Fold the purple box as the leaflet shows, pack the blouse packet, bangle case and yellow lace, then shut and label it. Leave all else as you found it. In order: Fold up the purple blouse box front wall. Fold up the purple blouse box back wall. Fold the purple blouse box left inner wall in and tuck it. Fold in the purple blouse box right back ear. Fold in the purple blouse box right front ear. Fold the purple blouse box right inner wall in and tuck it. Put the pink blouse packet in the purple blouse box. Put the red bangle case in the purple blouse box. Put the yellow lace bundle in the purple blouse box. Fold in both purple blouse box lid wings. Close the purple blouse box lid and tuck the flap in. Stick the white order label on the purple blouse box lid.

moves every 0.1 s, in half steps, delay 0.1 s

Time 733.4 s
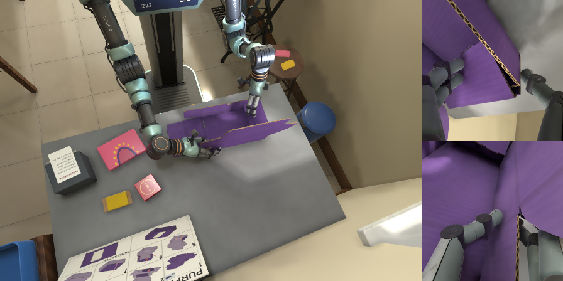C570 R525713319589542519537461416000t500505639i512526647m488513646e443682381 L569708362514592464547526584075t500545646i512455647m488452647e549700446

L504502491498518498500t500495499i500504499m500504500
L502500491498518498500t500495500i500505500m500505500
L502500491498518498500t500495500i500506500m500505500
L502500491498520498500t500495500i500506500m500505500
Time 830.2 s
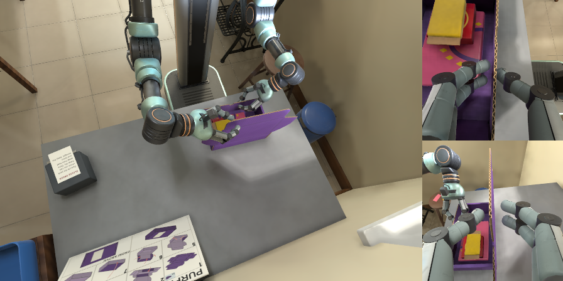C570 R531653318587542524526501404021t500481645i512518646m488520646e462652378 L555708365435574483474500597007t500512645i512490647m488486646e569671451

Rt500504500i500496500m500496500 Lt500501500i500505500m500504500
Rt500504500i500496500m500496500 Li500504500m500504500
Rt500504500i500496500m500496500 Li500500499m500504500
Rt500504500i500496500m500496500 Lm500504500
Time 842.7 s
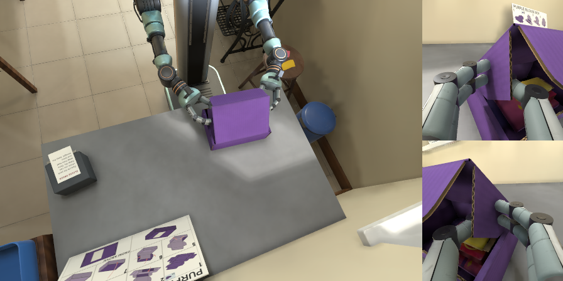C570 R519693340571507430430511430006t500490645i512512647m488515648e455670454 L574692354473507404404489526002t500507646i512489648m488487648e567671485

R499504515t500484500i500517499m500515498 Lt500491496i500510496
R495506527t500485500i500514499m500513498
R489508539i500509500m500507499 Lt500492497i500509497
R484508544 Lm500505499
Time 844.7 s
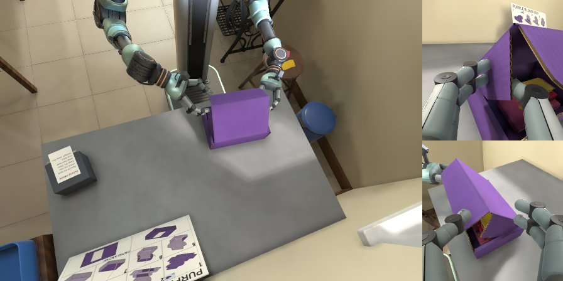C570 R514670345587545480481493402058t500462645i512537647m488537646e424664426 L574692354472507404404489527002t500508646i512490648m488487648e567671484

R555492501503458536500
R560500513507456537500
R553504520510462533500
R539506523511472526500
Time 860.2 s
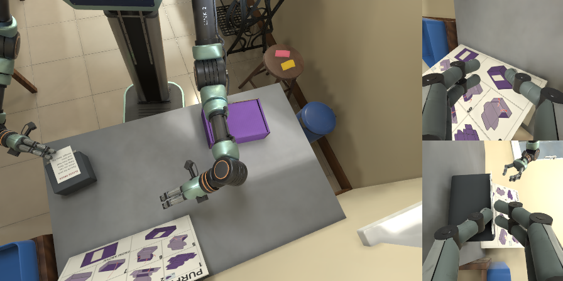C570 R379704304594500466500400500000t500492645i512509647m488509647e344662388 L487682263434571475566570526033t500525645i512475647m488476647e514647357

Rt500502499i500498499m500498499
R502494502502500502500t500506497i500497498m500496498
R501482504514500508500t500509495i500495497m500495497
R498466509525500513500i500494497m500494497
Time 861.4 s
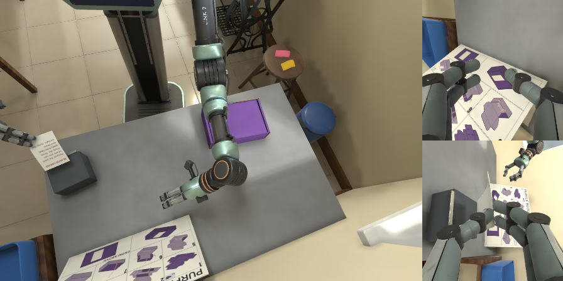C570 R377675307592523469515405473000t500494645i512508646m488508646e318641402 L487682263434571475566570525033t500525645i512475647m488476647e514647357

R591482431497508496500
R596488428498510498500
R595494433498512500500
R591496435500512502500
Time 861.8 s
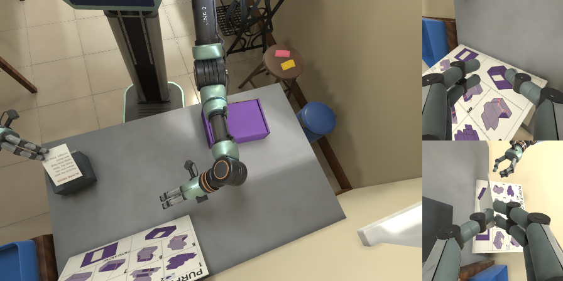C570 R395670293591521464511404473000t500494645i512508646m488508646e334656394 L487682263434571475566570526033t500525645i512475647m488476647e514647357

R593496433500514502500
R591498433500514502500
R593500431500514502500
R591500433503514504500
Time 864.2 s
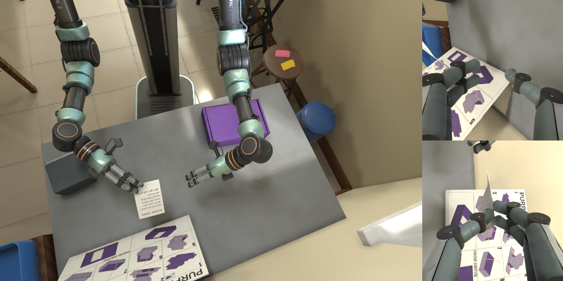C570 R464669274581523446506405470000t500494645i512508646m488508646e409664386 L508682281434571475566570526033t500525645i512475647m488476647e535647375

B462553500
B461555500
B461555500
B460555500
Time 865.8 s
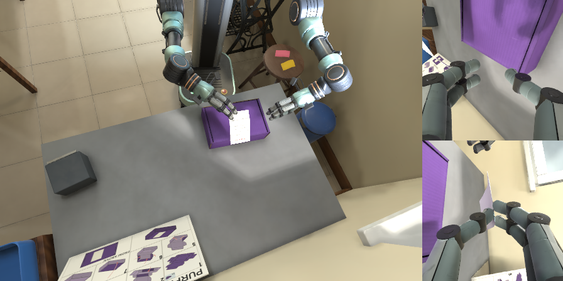C570 R534669334581523445507405470000t500494645i512508646m488508646e479664444 L578682341434571475566571525033t500525645i512475647m488476647e604647434

hold
hold
hold
hold
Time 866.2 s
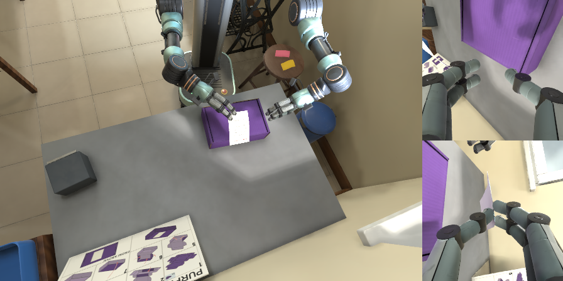C570 R533669333581523445506405470000t500494645i512508646m488508646e478664444 L577682340434571475566570526033t500525645i512475647m488476647e604647434

hold
hold
hold
hold
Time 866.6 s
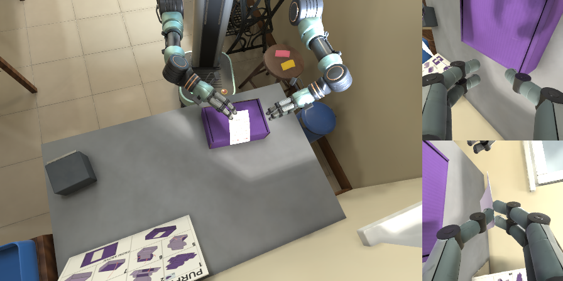C570 R534669334581523445506405470000t500494645i512508646m488508646e479664445 L578682340434571475566570526033t500525645i512475647m488476647e604647434

R498514523
R498532543
R500542551
R500548553498498500500 L494498503
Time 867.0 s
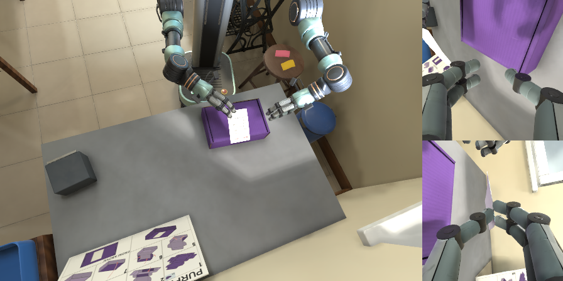C570 R534673338581523445507405469000t500494645i512508646m488508646e478666449 L578682340434571475566570526033t500525645i512475647m488476647e604647434

R499554549 L471508498
R498556541502500500500 L443518491
R498554529508500500500 L430518487
R496550523515500503500 L428520488
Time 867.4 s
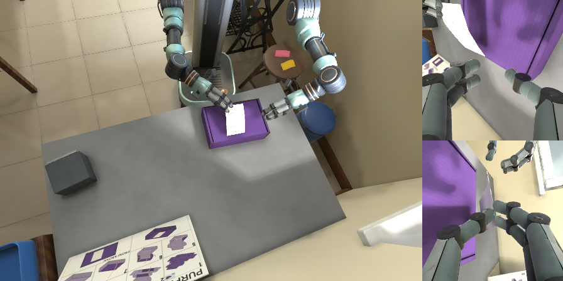C570 R534685348581523446507405470000t500494645i512508646m488508646e478670459 L572684339434571475566571526033t500525645i512475647m488476647e600647433

R497540517522500506500 L428520488
R499534515524500506500 L435516490498500500500
R498520509515500503500 L460510495
hold
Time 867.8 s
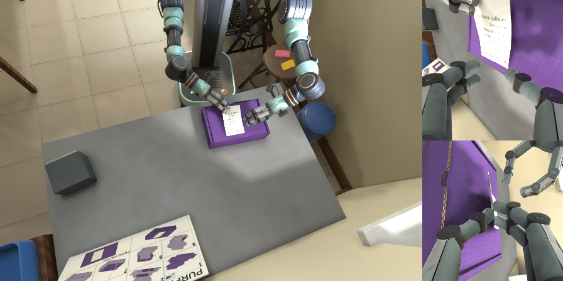C570 R533695352580533450510411456000t500494645i512508646m488508646e478670461 L556689336434571475566571525033t500525645i512475647m488476647e591645430

hold
hold
hold
hold
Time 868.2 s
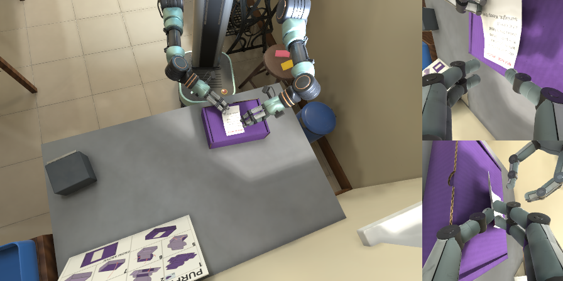C570 R533696352580535451510412454000t500494645i512508646m488508646e478670460 L555689336434571475566571525033t500525645i512475647m488476647e590645430

hold
hold
hold
L467500496
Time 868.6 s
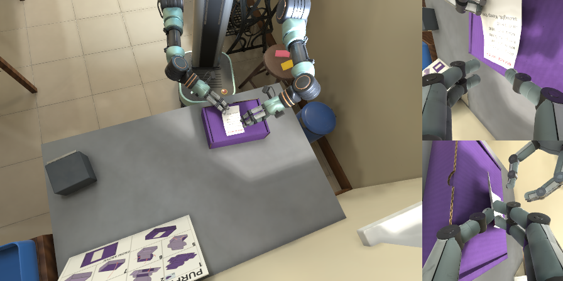C570 R533696352580535451510412454000t500494645i512508646m488508646e478670460 L555689336434571475566571525033t500525645i512475647m488476647e590645430

L437506490
R498498500 L444518493
L467530498
L488540500
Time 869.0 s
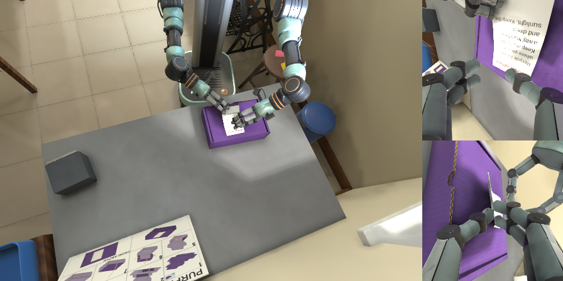C570 R533696352580535451510412454000t500494645i512508646m488508646e478670460 L545692334434571475566571525033t500525645i512475647m488476647e586641428

Rt500505498i500495498m500495499 L498544502
R500494502t500502499i500498499m500498499 L503528504
R500492502t500499500i500501500m500501500 L501518506500498498500t500507503
Rt500498500i500503500m500503500 Lt500512504
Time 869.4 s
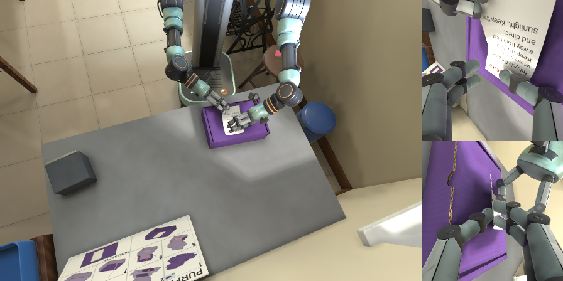C570 R533695352580535450510412455000t500494645i512508646m488508647e478670460 L544698333434570474566571525024t500516642i512475647m488476647e586638425

R496496503t500497499i500504500m500504500 Lt500515505
R489494518t500496499i500505500m500505500 Lt500517506
R481488536t500487499i500512500m500512500 Lt500520506
R470480545t500487498i500510500m500510500 Lt500522506
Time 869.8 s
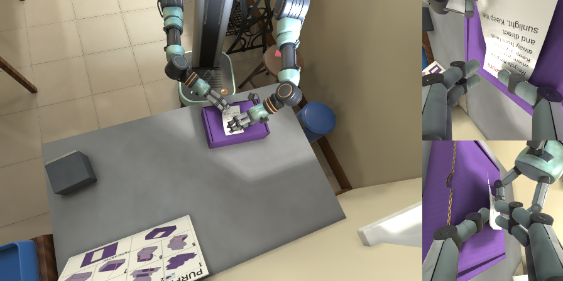C570 R532695353580535450510412455007t500487646i512511646m488511646e478670461 L543699333434571474566571525023t500515642i512475647m488476647e585638426

R462474544t500489497 Lt500525506
R459474543 Lt500526505
R462474536 L502512510t500526505
R462472526t500499500 L501494516t500527504
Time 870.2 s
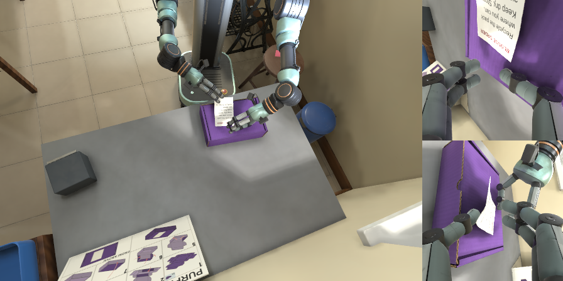C570 R525690362580535450510411455029t500474644i512521646m488521646e471672470 L543698332434570473566571524026t500519644i512475647m488476647e585638425

R460468516t500501500 L501474526t500527504
R456466513t500502501 L498476543t500523502
R456464513t500503501 L493492556
R470474512t500503501 L493520546t500506500
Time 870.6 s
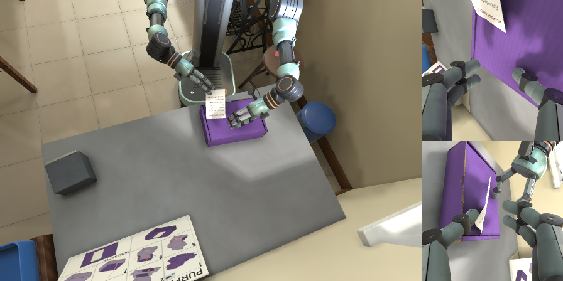C570 R515684366580535451510412454030t500474644i512521646m488521646e460672474 L543693337435571473566571525046t500538648i512475647m488476647e583646432

Rt500503501 L495546527t500501500
L499548515t500501500
Rt500502500 Lt500505501
Rt500502500 L491508514t500509503
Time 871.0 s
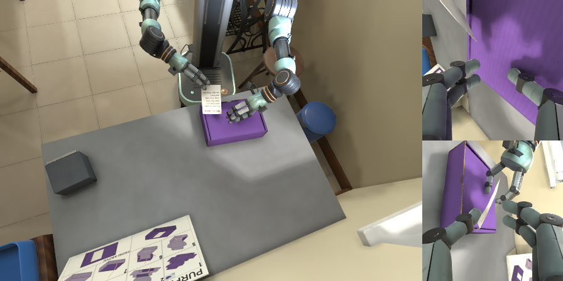C570 R512680368580535451510411455027t500477645i512521646m488521646e455671474 L543696342435571472567570524035t500527645i512475647m488476647e582651437

L487480525
L486474542501502506500t500509503
L488484555500504510500
L495512546500502508500t500494499
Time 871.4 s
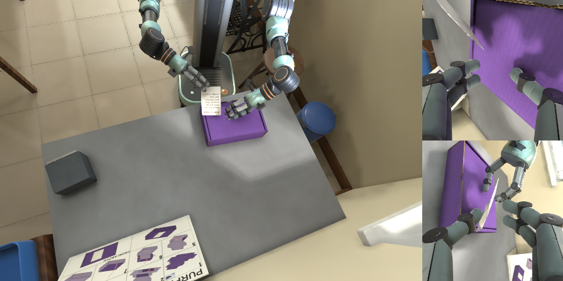C570 R511681367580535451510412454025t500479645i512521646m488521646e455671474 L540694346434571474566571525042t500534647i512475647m488476647e580655442

Rt500499500 L500540522t500492498
L501538506t500493498
Lt500500499
Lt500506502
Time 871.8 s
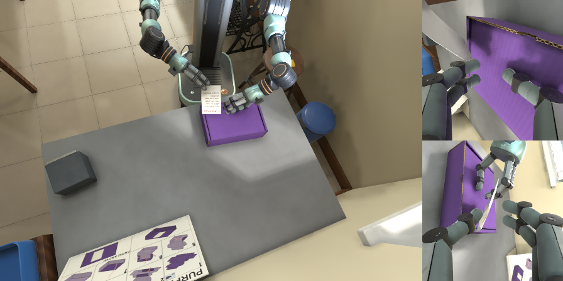C570 R512680368580535451510412455026t500478645i512521646m488521646e455671474 L540698352432568474564573524028t500520643i512475647m488476647e580658447

L496510501t500508503
Lt500511504
R500498500 Lt500512505
Lt500514505
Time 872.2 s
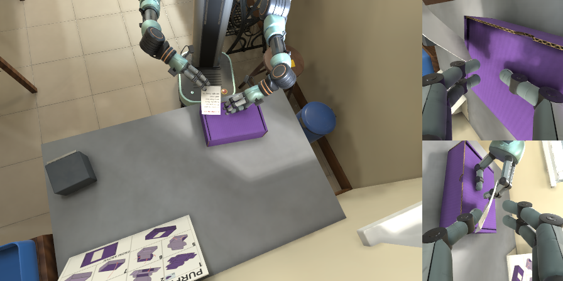C570 R512680367580535451510412454026t500478645i512521646m488521646e455671474 L540698352432568474564573524026t500518642i512475647m488476647e580658447

Lt500515505
Lt500516505
R498502498 Lt500517504
Lt500518504
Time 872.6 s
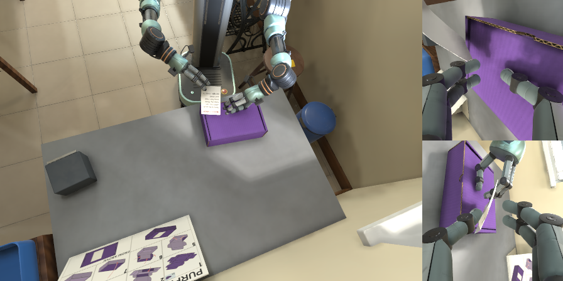C570 R512680367580535451510412455026t500478645i512521646m488521646e455671474 L540698352432568474564573524027t500520644i512475647m488476647e580658446

Lt500519504
Lt500520504
Lt500521504
Lt500521504
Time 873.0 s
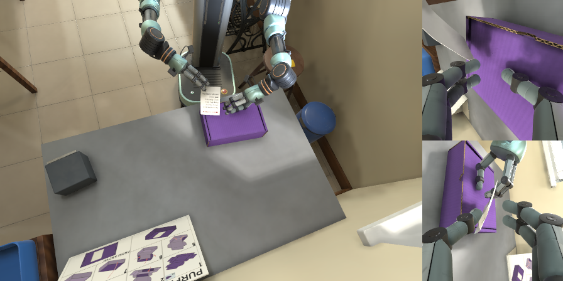C570 R511681367580535451510412454026t500478645i512521646m488521646e455671474 L540698352432568474564573524028t500521644i512475647m488476647e580658446

Lt500522504
Ri500496500m500495500 L498508502t500523503
L500488502t500523503
Ri500496500 L515472501t500522502
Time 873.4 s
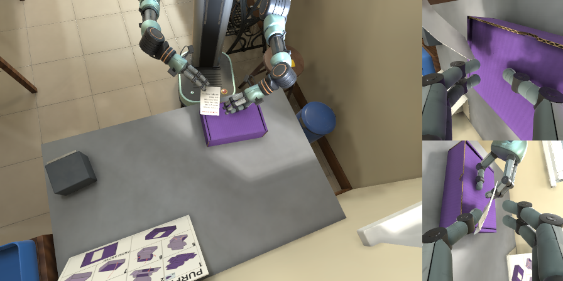C570 R511681367580535451510412454025t500478645i512520646m488520646e455671474 L540697352431568474564573524031t500524645i512475647m488476647e580658446

Ri500496500m500495500 L542466496
Ri500496500m500495500 L562468486502502498500t500509500
Ri500496500 L566470471t500493500
Ri500496500m500495500 L559474458499500496500t500484499
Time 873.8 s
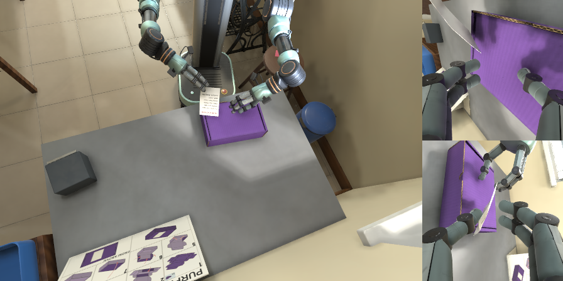C570 R511681367580535451510412454020t500478645i512516646m488514647e455671474 L547691350432569475565572524052t500544647i512475647m488476647e584657444

Ri500496500m500495500 L551480449499500496500t500483498
Ri500496500m500495500 L540484454
Ri500496500m500495500 L522490477500500498500
Ri500495500m500495500
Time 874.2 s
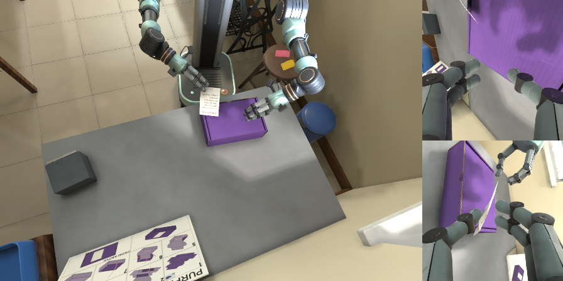C570 R511681367580535451510412454015t500478645i512511646m488509647e455671474 L558687340433570476566571524035t500528646i512475647m488476647e593649434

Ri500495500
R507494497498500500500i500495500 L499498504500500500500
R528482476492500500500t500503499i500499499m500499499
R547478460487500496500t500506498i500499498m500497498
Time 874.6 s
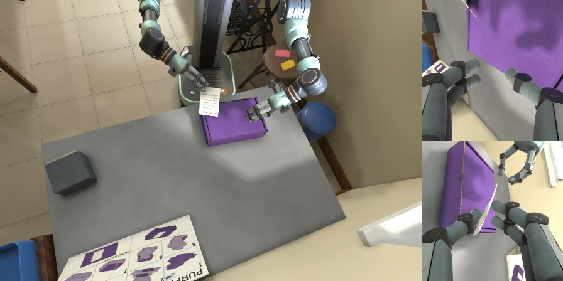C570 R512680367580534450510411455010t500478645i512506647m488504647e455671474 L559687339434571476567571524034t500526645i512475647m488476647e593648433

R556488452485502497500
R558502450485502497500t500504499i500499499m500497499
R554510451485502497500t500502500i500499500
R543510459487502498500t500500501i500500501m500500501
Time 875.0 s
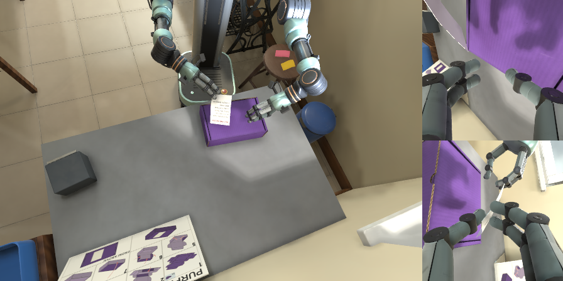C570 R523678356580527447508407464003t500483644i512505645m488502645e469672466 L559687339434571476567571524034t500526645i512475647m488476647e593648433

R522506479t500499501
R506500497498500500500
Rt500501500i500499500m500499500
Rt500501500
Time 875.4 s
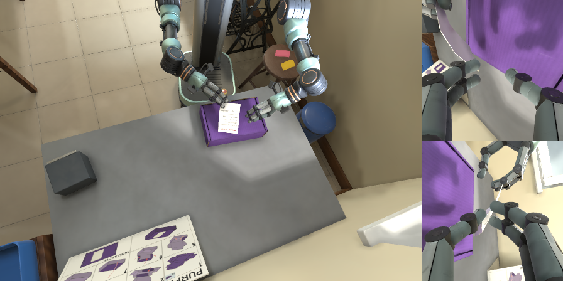C570 R529680350580523445507405470003t500483645i512505646m488502646e475671462 L559687339434571476567571524034t500526645i512475647m488476647e593648433

hold
Ri500499500m500499500
R498498502
Rt500501500
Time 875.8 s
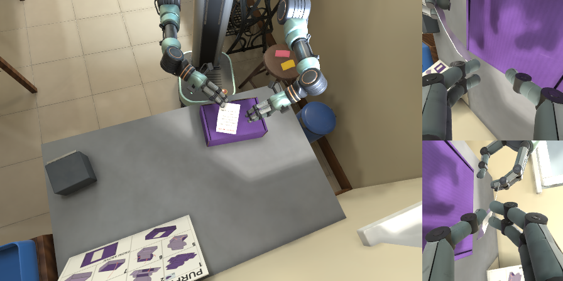C570 R529680350580523445507405470001t500484645i512504645m488501646e475671462 L559687339434571476567571524034t500526645i512475647m488476647e593648433

Ri500499500m500499500
hold
hold
R503504504498486502500t500501500i500499500m500499500
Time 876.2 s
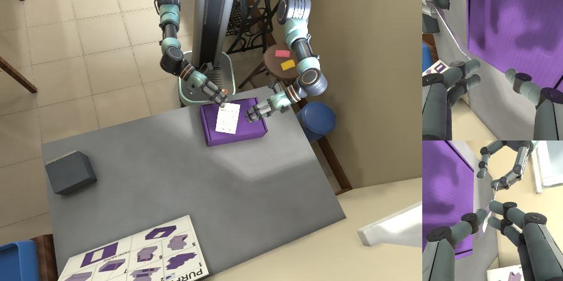C570 R529680351580523445507405470000t500485644i512503646m488500646e475671462 L559687339434571476567571524034t500526645i512475647m488476647e593648433

R505510503499472506500
R504510501499468506500
R504510501499468506500i500499500m500499500
R506510501500468508500t500501500
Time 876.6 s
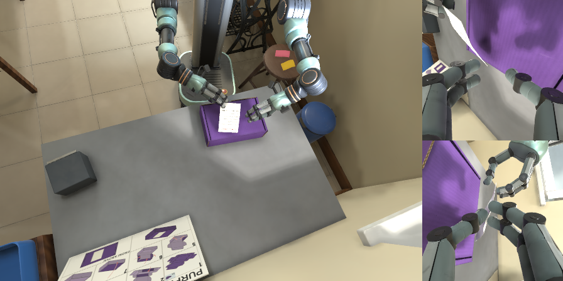C570 R530682351587526458515405472000t500485644i512503646m488499646e472669455 L559687339434571476567571524034t500526645i512475647m488476647e593648433

R507508503500470508500i500499500
R503504504501482504500
Ri500499500m500499500
Rt500501500
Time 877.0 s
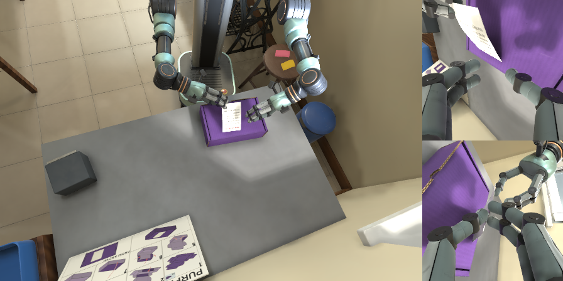C570 R531684351593530476524406476000t500486645i512502646m488499646e471665445 L559687339434571476567571524034t500526645i512475647m488476647e593648433

Ri500499500
L500498502
Ri500499500
R500504502500496500500t500501500
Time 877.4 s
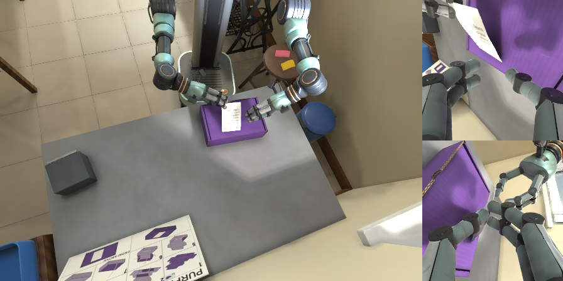C570 R531684352593530477524406476000t500486645i512501646m488499646e471665445 L559687339434571476567571524034t500526645i512475647m488476647e593648433

R499512504502490502500i500499500
R497522507506490501500 L488500500
R498532511509496502500t500502499i500498499 L464506495
R498536513511500504500 L449510492
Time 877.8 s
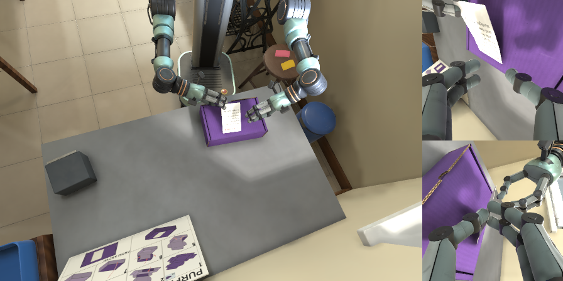C570 R531687352594531482526407475000t500486645i512501646m488499646e471663442 L558687339434571476566571524034t500526645i512475647m488476647e592648433

R498534513513500504500 L446512492
R500524508511500502500i500499500m500499499 L448510494
Rt500501500 L447510492
Rm500498499 L460508494
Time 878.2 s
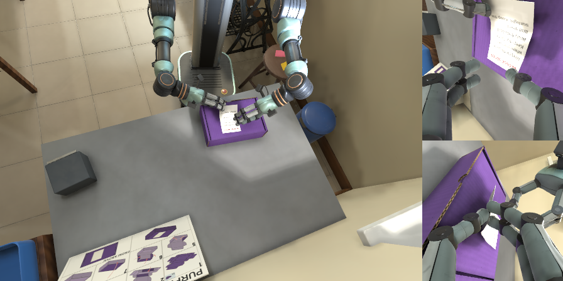C570 R531695354593534485528410467000t500487644i512500646m488499646e472663442 L547690337434571476567571524034t500526645i512475647m488476647e586645431

L482502500
Rt500502499
hold
hold
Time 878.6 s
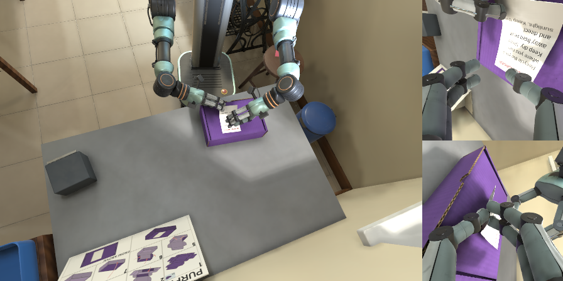C570 R531695354593534485528410467000t500487645i512500646m488498646e472663442 L541691335434571476567571524034t500526645i512475647m488476647e583643429

hold
hold
hold
R503498504
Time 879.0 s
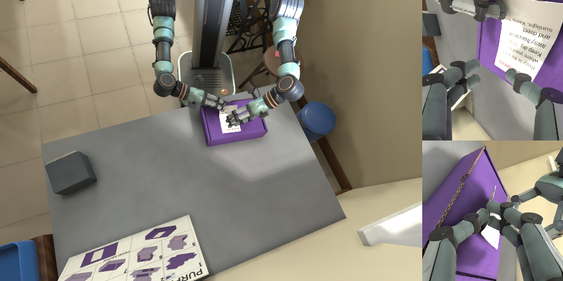C570 R531695354593534485528410467000t500487644i512500646m488498646e472663442 L541691335434571476567571524034t500526645i512475647m488476647e583643429

hold
hold
hold
L502512502
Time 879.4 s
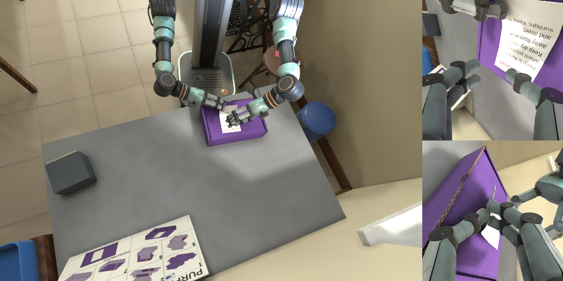C570 R531695354593534485528410467000t500487644i512500646m488498646e472663442 L541691335434571476567571524034t500526645i512475647m488476647e583643429

L502526502
L501540504
L501544504
L501530504
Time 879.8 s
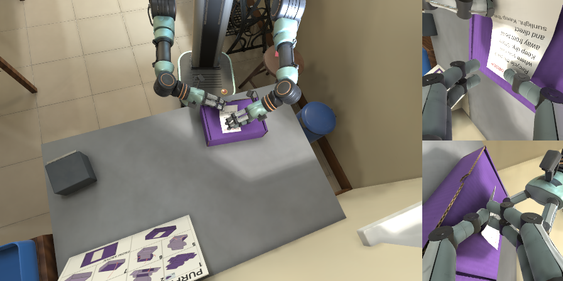C570 R531695354593534485528410467000t500487644i512500646m488498646e472663442 L542697335433571475566571524028t500521644i512475647m488476647e584642428

L497516505t500509503
Ri500498499 L495494505t500513505
Rt500502500 L495474507t500515505
L500472518t500514504
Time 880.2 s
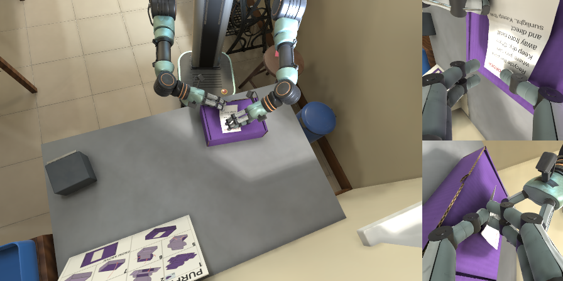C570 R531695354593534485528410467000t500487644i512500646m488498646e472663441 L542697335434571476567571524028t500521644i512475647m488476647e584641428

L502478532t500510502
L497490539t500501500
Ri500499500 L494504534t500495499
L496528521
